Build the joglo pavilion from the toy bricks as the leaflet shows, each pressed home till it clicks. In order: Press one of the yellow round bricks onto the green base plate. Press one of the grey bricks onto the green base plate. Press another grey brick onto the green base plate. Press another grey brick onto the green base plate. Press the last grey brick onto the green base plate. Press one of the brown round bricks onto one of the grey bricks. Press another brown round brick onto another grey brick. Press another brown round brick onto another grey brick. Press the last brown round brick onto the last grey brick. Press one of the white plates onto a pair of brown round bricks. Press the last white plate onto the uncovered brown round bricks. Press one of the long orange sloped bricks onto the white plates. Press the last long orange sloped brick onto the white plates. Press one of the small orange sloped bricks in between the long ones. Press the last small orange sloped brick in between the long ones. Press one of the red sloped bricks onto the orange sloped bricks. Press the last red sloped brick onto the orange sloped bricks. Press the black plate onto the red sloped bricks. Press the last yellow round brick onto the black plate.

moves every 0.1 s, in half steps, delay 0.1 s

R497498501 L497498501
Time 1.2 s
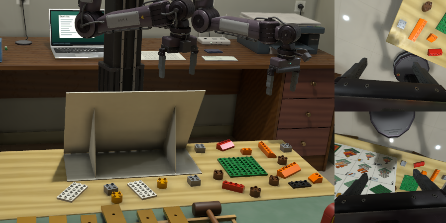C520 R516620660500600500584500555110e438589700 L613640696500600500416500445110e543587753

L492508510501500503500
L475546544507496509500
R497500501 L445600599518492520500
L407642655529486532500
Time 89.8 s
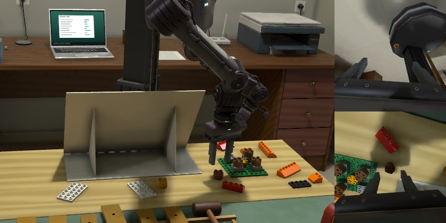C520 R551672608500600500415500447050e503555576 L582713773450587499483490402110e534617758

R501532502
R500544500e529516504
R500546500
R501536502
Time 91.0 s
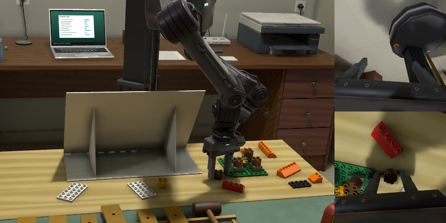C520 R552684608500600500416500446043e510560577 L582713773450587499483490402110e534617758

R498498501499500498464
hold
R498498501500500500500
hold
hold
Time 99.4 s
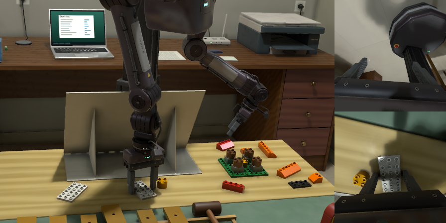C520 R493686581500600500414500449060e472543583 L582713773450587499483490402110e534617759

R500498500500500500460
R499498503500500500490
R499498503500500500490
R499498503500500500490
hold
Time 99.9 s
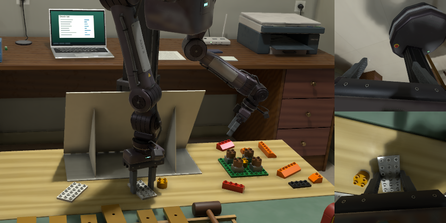C520 R493686581500600500414500449047e472543583 L582713773450587499483490402110e534617759

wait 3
R498482501
R499462503e479470512 Le500500500
R505442504498498501500
R513434508498494501500
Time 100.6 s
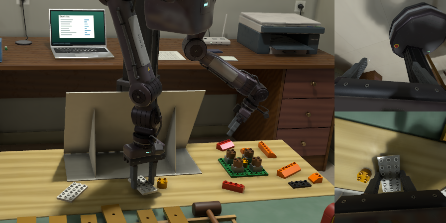C520 R493680581500600500414500449047e469540584 L582713773450587499483490402110e534617759

R539444514500486500500
R562462523503476501500
R583472528503470501500
R596476534501464502500
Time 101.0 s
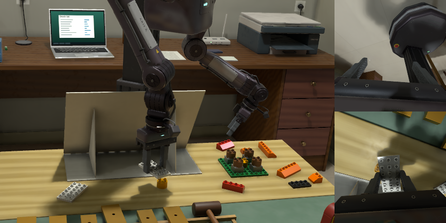C520 R504669584500600500422500437047e465535587 L582713773450587499483490402110e534617759

R600478536502462503500
R599480534502462503500
R599482534501462502500
R598486537501462502500
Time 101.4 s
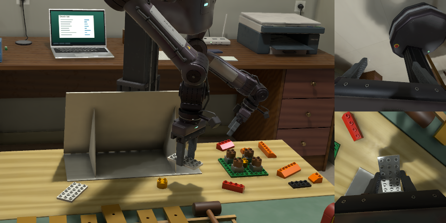C520 R526665591498600501444500417047e473542582 L582713773450587499483490402110e534617759

R596490541501460502500
R594494545500458500500
R590498552499458498500e590540489
R582500563499458498500e593534494
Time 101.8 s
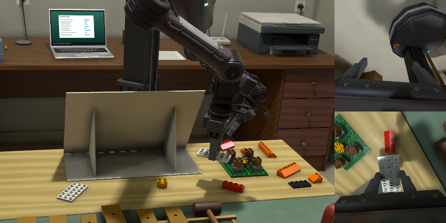C520 R548663600497600501472500404047e490552577 L582713773450587499483490402110e534617759

R580502566499456496500
R575506567501458497500
R571508565501460497500
R564510558499464496500
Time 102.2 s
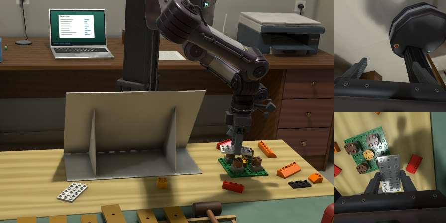C520 R566664615498600500505500400047e510560577 L582713773450587499483490402110e534617759

R547518543501474497500
R525526526501484497500
R511524512501492497500
R503518505
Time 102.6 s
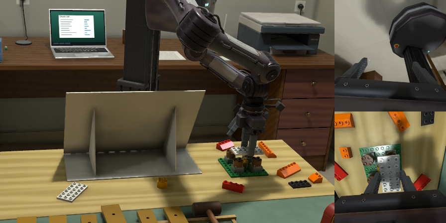C520 R575669623500600500523500403047e523565581 L582713773450587499483490402110e534617759

hold
R498502501500500500500
hold
hold
R498506501
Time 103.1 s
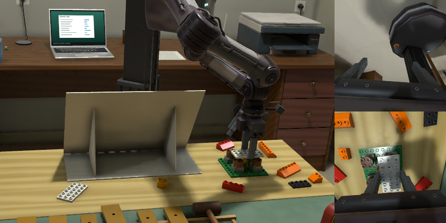C520 R575671623500600500524500403047e524567582 L582713773450587499483490402110e534617759

R497514502498498501500
R497512502
R499506503
R498504501
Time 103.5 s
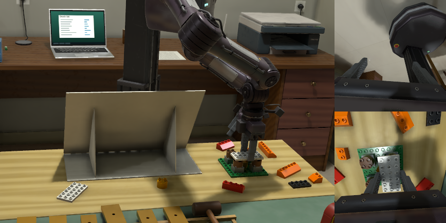C520 R575673623500600499525499403047e525568583 L582713773450587499483490402110e534617759

hold
hold
R498506501
R498512501
R497516499
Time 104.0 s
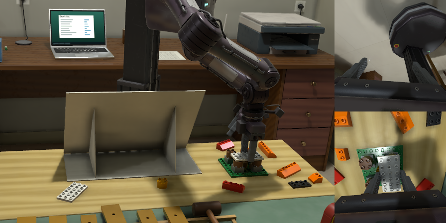C520 R575674623500600499525499403047e525568583 L582713773450587499483490402110e534617759

R497520499
R497524499
R497526499
R497522499
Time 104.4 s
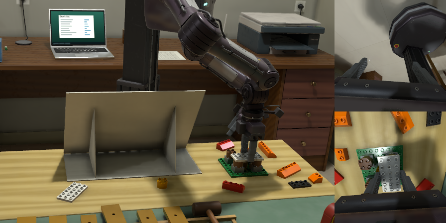C520 R575674623500600499525499403047e526569583 L582713773450587499483489402110e534617759

hold
hold
R497512499503500501510
R497502499503500501514
R498500501
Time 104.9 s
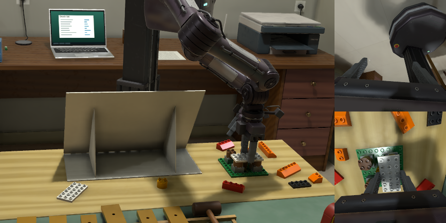C520 R575674623500600499525499403047e525569583 L582713773450587499483490402110e534618759

hold
R497500502
hold
hold
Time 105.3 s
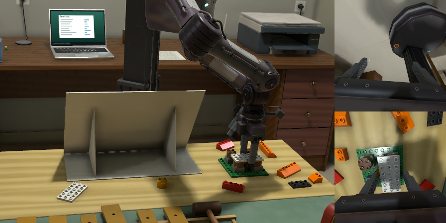C520 R575675623500600500525500403061e525569583 L582713773450587499483490402110e534618759

R498496501
R497480499
R496462498500504500540
R487454492500512500540
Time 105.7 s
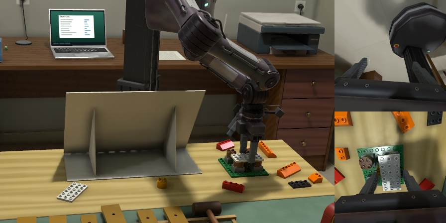C520 R575673623500600500525500403061e525568582 L582713773450587499483490402110e534617759

R475454485500524500540
R456468472500542500540
R440484462500556500540
R432490454500564500540
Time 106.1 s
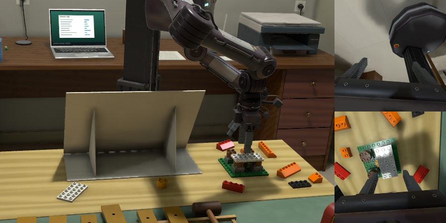C520 R570664620500600500505500400062e516563579 L582713773450587499483490402110e534617759

R428492452500568500534
R428492455500568500500
R429492457500566500500
R427492458499566498500
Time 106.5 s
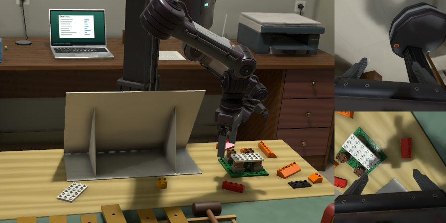C520 R554662609500600500455500411110e498557577 L582713773450587499483490402110e534617759

R423494458497566499500
R420494461497566499500
R419494463499564498500
R419496466497564499500
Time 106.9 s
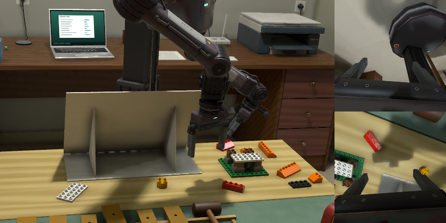C520 R537661599501600499417500445110e480547579 L582713773450587499483490402110e534617759

R417498467496564498500e443456527
R417500467496564498500e446460530
R417500467496564501500e454464529
R416500470496564501500e462468529
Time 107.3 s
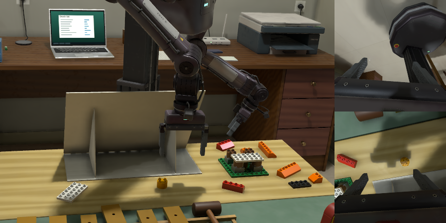C520 R519660591501600496400500492110e467536585 L582713773450587499483490402110e534617759

R415502471496564501500e464470529
R415504471496564501500e472474526
R414506474497564502500e477482523
R414506477495564503500e476486521
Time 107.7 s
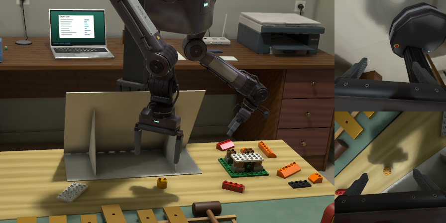C520 R500661584498600493409501541110e459530592 L582713773450587499483490402110e534618759

R415506479495564503500
R413510480497566502500
R413510482498566504500
R415510483498566504500
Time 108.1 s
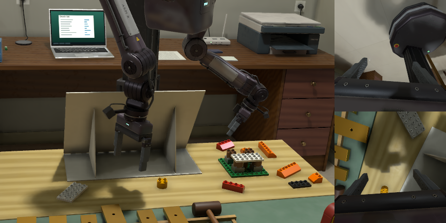C520 R481663579492599494440500580110e455527596 L582713773450587499483490402110e535617759

R414510484499566506500e486508512
R414512484499566506500e485510513
R418514486499564506500
R423514487501562504500
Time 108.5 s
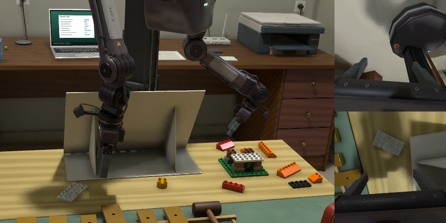C520 R462666575486599498488500599110e452528598 L582713773450587499483490402110e534618759

R432514489499556503500
R451518492499540503500
R471522496499522503500
R487514499501510502500
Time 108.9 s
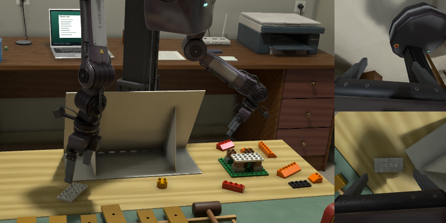C520 R447670572484599505529500596110e451532598 L582713773450587499483490402110e534618759

hold
R499498503
hold
R498500501
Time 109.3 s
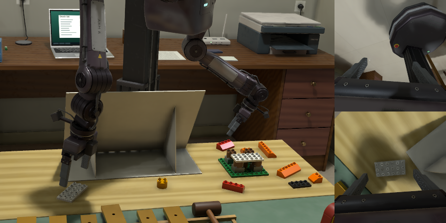C520 R445672571484598506533500594110e452534597 L582713773450587499483490402110e534618759

R499514503
R501530502497500499500
R502534499
R499528496498498501500e544516462
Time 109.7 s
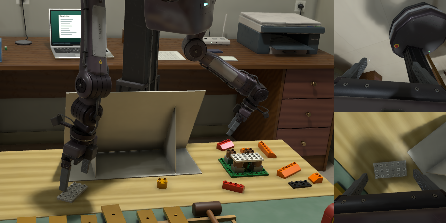C520 R445677571484599505533500594110e454537595 L582713773450587499483490402110e534618759

R500528500e570514447
R502528506e566520455
R501524504e548522472
R499516503e532518483
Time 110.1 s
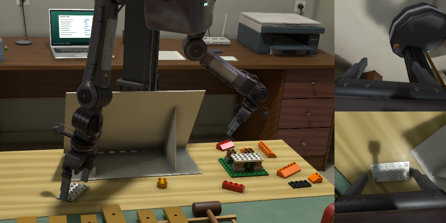C520 R446683571483598505532501595110e466541586 L582713773450587499483490402110e535617759

R501508504
R499500503
R498498501500500500500
R498498501500500500460
R498498501500500500460
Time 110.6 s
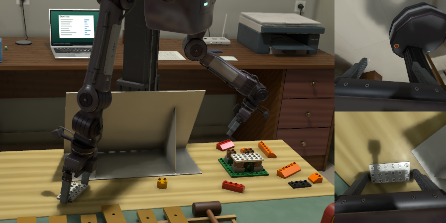C520 R446685571483598505532501595110e470543583 L582713773450587499483490402110e535617759

R498498501500500500460
hold
R499498503
R499498503500500500460
R499498503500500500490
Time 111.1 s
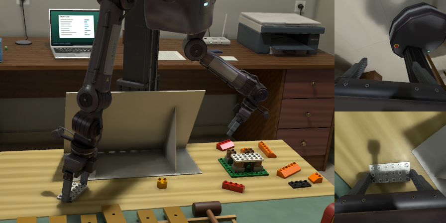C520 R446685571483598505532501595095e470543583 L582713773450587499483490402110e535617759

R498498501500500500490
R498498501500500500490
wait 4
R501480502
R502460503e471462518
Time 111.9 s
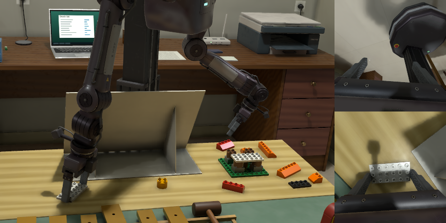C520 R446685571483598505532500595095e470543583 L582713773450587499483490402110e535617759

R505444507499498498500e473444521
R515436507499494498500e473442524
R542446508500486500500
R567466512500478500500
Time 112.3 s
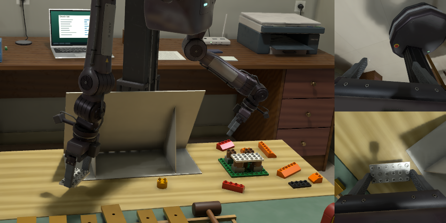C520 R448672572483599504529501596095e463532588 L582712773450587499483490402110e535617759

R587480520500470500500
R601484523501464497500
R605484522501462497500
R605484525500464500500
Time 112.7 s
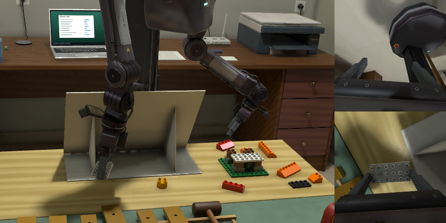C520 R469668576484599500505501600095e462527590 L582713773450587499483490402110e535617759

R605486525500464500500
R606488524499464498500
R606488524501464497500
R606490524502462499500
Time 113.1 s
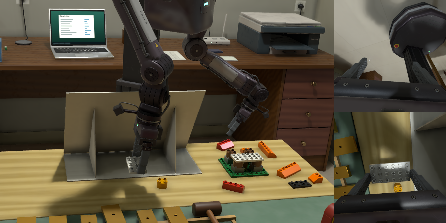C520 R493665581485599495476501597095e465530587 L582713773450587499483490402110e535617759

R606492524500462500500
R606492527499464498500
R605494525499464498500
R605496525500464500500
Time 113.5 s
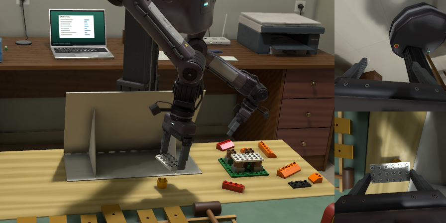C520 R516663586488599492449501586095e473539582 L582713773450587499483490402110e535617759

R605498529500462500500
R603498533500462500500
R599498538500460500500
R593500547500458500500e585544493
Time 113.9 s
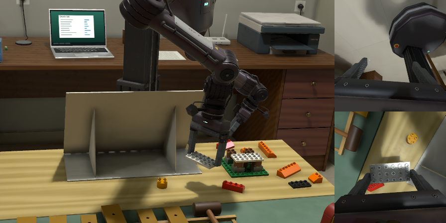C520 R540663593490599489426500568095e487552578 L582713773450587499483490402110e535617759

R581500558497454499500e589538499
R572498569497452499500
R559500578498450501500
R551500584498448501500
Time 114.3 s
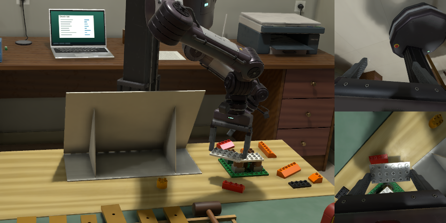C520 R558663606495599485407501537095e505561577 L582713773450587499483490402110e534617759

R542500590500448500500e577528520
R538502590499450498500e586512523
R535502585499452498500e593500529
R529504577498456501500e588498532
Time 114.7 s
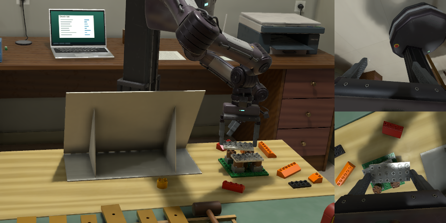C520 R568664626501599483400501498095e523567582 L582713773450587499483490402110e534617759

R520514557498468501500e564504529
R511524534499480498500
R504524517502490499500
R500518507502496499500
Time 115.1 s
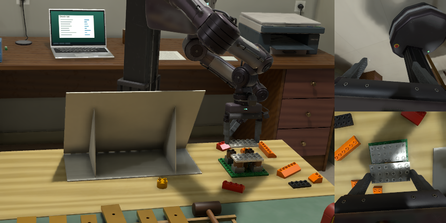C520 R572668636505598483403500476095e537568588 L582713773450587499483490402110e534617759

hold
R497502499
hold
hold
hold
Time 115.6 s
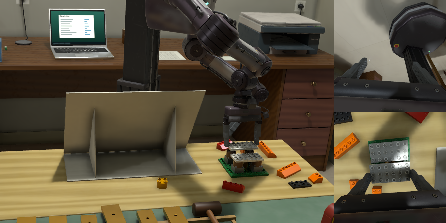C520 R572669637505598483403501475095e537569589 L582713773450587499483490402110e534617759

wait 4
R499506498498500501500
R499512498499498503500
R497512499
R497512499
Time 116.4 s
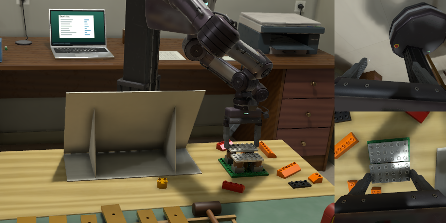C520 R572671636504598483403500474095e538570589 L582713773450587499483490402110e534617759

R499508498
R500504500
R500504500
hold
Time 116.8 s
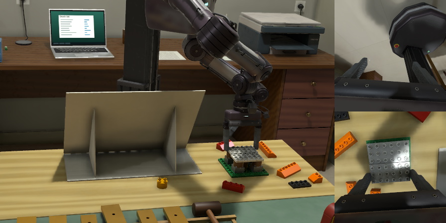C520 R572673636504598483403500474095e538571589 L582713773450587499483490402110e534617759

hold
R498506501
R498512501
R498516501
R497520499
R497524499
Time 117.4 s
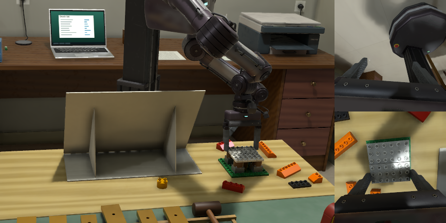C520 R572673636505598483403500475095e538571589 L582713773450587499483490402110e534617759

R497528499
hold
hold
R497512499501500502510
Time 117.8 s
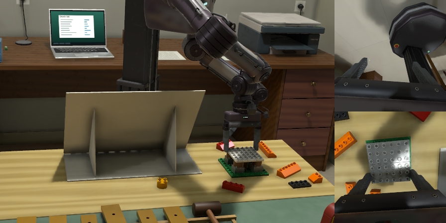C520 R572674636505598483403500475095e538571590 L582713773450587499483489402110e535617759

R497502499501500502514
R497500499
hold
hold
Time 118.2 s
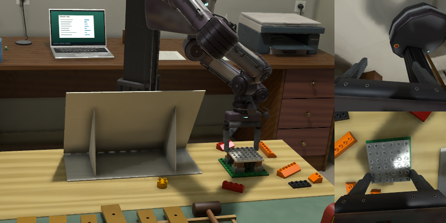C520 R572674636505598483403500475095e537572589 L582713773450587499483490402110e534617759

hold
hold
hold
hold
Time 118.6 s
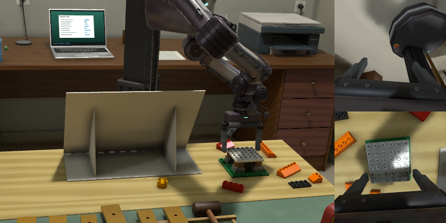C520 R572674636504598483403500475109e537571589 L582713773450587499483490402110e534617759

R498496501
R500478500
R503462501
R517454496503494501500
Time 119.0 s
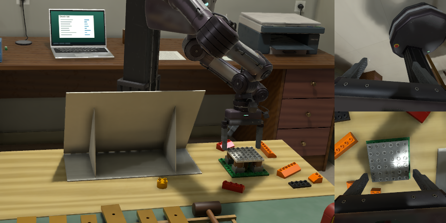C520 R572671636504599483403500475109e537571589 L582713773450587499483490402110e534617759

R535456491504486502500
R561472482507476503500
R583490477509468503500e521476502
R596504470511464505500
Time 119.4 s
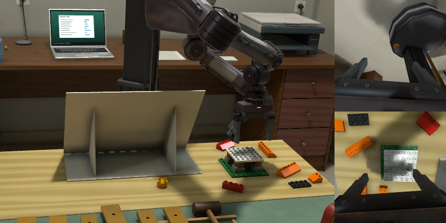C520 R583664633505599488408500461109e538566587 L582713773450587499483490402110e534617759

R598512469512462506500
R593520473511464505500
R581526476508468504500
R556528483505476504500
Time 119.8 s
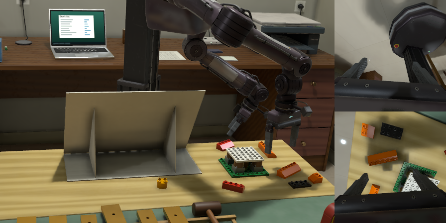C520 R604667626502600497422500437109e546564592 L582713773450587499483490402110e534617759

R532526490504486502500
R511516495
hold
hold
